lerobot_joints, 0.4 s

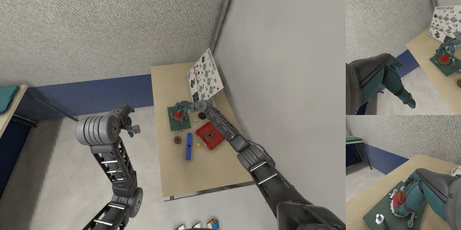R joints 32 23 -37 65 67 -46 -4, 619 -120 93, -15 45 -88, 95 32 0, 45, tips 15 6 124, 15 87 125, 6 43 74, -10 40 66. L joints 16 -10 -15 134 -16 -115 3, 451 140 380, 0 0 -100, -100 0 0, 96, tips 15 12 123, 21 -106 124, 4 -106 125, -13 -107 122. Torso joints 553. Base. Head -9 63. Camera 222 -9 847, 45 -7 -89, -15 -99 0
{"right_j1.pos": 32.0, "right_j2.pos": 22.6, "right_j3.pos": -37.3, "right_j4.pos": 64.6, "right_j5.pos": 66.7, "right_j6.pos": -45.6, "right_j7.pos": -3.7, "right_grip.pos": 47, "right_thumb_x.pos": 14.7, "right_thumb_y.pos": 5.8, "right_thumb_z.pos": 124.4, "right_index_x.pos": 15.1, "right_index_y.pos": 87.5, "right_index_z.pos": 125.5, "right_middle_x.pos": 6.1, "right_middle_y.pos": 43.4, "right_middle_z.pos": 73.8, "right_ring_x.pos": -9.9, "right_ring_y.pos": 40.4, "right_ring_z.pos": 65.8, "left_j1.pos": 16.1, "left_j2.pos": -10.1, "left_j3.pos": -14.5, "left_j4.pos": 134.3, "left_j5.pos": -15.9, "left_j6.pos": -115.1, "left_j7.pos": 3.5, "left_grip.pos": 100, "left_thumb_x.pos": 15.1, "left_thumb_y.pos": 12.0, "left_thumb_z.pos": 123.1, "left_index_x.pos": 21.1, "left_index_y.pos": -105.7, "left_index_z.pos": 124.2, "left_middle_x.pos": 4.0, "left_middle_y.pos": -106.2, "left_middle_z.pos": 125.3, "left_ring_x.pos": -12.5, "left_ring_y.pos": -106.9, "left_ring_z.pos": 121.5, "t1.pos": 552.5, "forward.pos": 0.0, "left.pos": 0.0, "turn_left.pos": 0.0, "pan.pos": -8.6, "tilt.pos": 62.9}

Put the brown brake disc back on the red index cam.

{"right_j1.pos": 33.1, "right_j2.pos": 27.2, "right_j3.pos": -36.4, "right_j4.pos": 76.8, "right_j5.pos": 63.7, "right_j6.pos": -52.7, "right_j7.pos": 6.7, "right_grip.pos": 47, "right_thumb_x.pos": 14.7, "right_thumb_y.pos": 5.9, "right_thumb_z.pos": 124.4, "right_index_x.pos": 15.1, "right_index_y.pos": 87.4, "right_index_z.pos": 125.5, "right_middle_x.pos": 6.2, "right_middle_y.pos": 43.2, "right_middle_z.pos": 73.3, "right_ring_x.pos": -9.9, "right_ring_y.pos": 40.4, "right_ring_z.pos": 65.9, "left_j1.pos": 16.1, "left_j2.pos": -10.1, "left_j3.pos": -14.6, "left_j4.pos": 134.3, "left_j5.pos": -15.9, "left_j6.pos": -115.1, "left_j7.pos": 3.5, "left_grip.pos": 100, "left_thumb_x.pos": 15.1, "left_thumb_y.pos": 12.0, "left_thumb_z.pos": 123.1, "left_index_x.pos": 21.1, "left_index_y.pos": -105.7, "left_index_z.pos": 124.2, "left_middle_x.pos": 4.0, "left_middle_y.pos": -106.2, "left_middle_z.pos": 125.3, "left_ring_x.pos": -12.6, "left_ring_y.pos": -106.9, "left_ring_z.pos": 121.5, "t1.pos": 552.5, "forward.pos": 0.0, "left.pos": 0.0, "turn_left.pos": 0.0, "pan.pos": -8.6, "tilt.pos": 62.8}
